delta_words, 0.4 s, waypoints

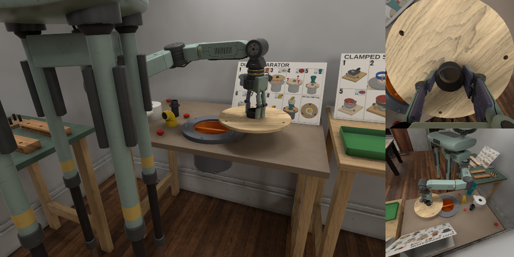R 236 321 896, 1 100 0, 51 -1 -86, 57. Base. Camera 437, -2 40 92, 100 5 0

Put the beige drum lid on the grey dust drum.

R left 142 up 23 away 82 cw 11 close 9
